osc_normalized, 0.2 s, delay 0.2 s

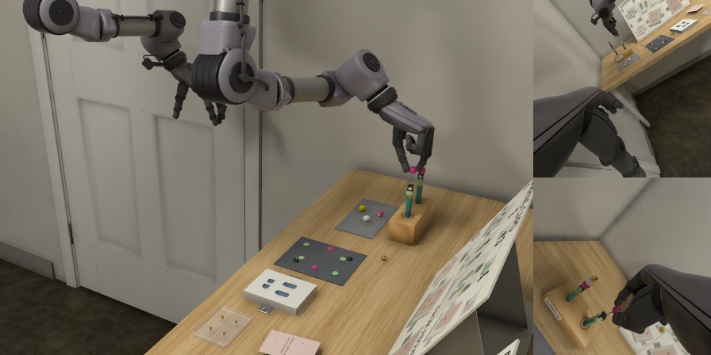R 298 -435 166, -11 -21 -97, 59 -80 10, 3, tips 14 33 125, 21 58 126, 5 44 67, -12 42 59, -27 39 54. L 160 156 136, 0 0 -100, -50 86 0, 96, tips 15 12 123, 26 -105 124, 5 -106 125, -16 -106 122, -40 -102 103. Base. Camera -699 -1166 699, 58 70 -42, 77 -64 1

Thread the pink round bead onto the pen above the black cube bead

[0.000, -0.006, -0.089, 0.016, -0.009, 0.001, 1.00, -0.002, -0.008, 0.001, 0.000, 0.009, -0.002, 0.000, 0.000, 0.000, 0.001, 0.000, 0.009, 0.000, 0.000, 0.000, 0.000, 0.000, 0.000, 0.000, 0.000, 0.000, -1.00, 0.000, 0.000, 0.000, 0.000, 0.000, 0.000, 0.000, 0.000, 0.000, 0.000, 0.000, 0.000, 0.000, 0.000, 0.000, 0.000, 0.000, 0.000]
